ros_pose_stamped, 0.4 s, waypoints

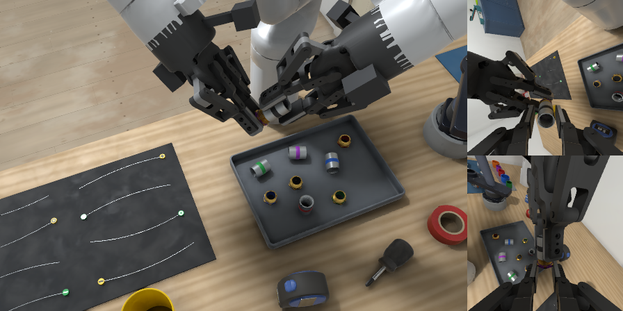R 254 -306 221, 11 74 -67, 92 17 34, 21. L 238 -261 245, 37 -65 -66, -24 62 -74, 32. Camera 568 -180 664, -48 -22 -85, -40 92 -2
right_pose: {position: {x: 0.2539, y: -0.3055, z: 0.2214}, orientation: {x: -0.531, y: -0.742, z: -0.364, w: 0.187}}
right_gripper: {position: 0.0210}
left_pose: {position: {x: 0.2384, y: -0.2607, z: 0.2453}, orientation: {x: -0.187, y: 0.893, z: -0.391, w: 0.123}}
left_gripper: {position: 0.0320}

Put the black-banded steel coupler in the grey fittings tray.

right_pose: {position: {x: 0.2538, y: -0.3056, z: 0.2216}, orientation: {x: -0.531, y: -0.742, z: -0.364, w: 0.187}}
right_gripper: {position: 0.0002}
left_pose: {position: {x: 0.2375, y: -0.2611, z: 0.2447}, orientation: {x: 0.163, y: 0.897, z: -0.315, w: 0.264}}
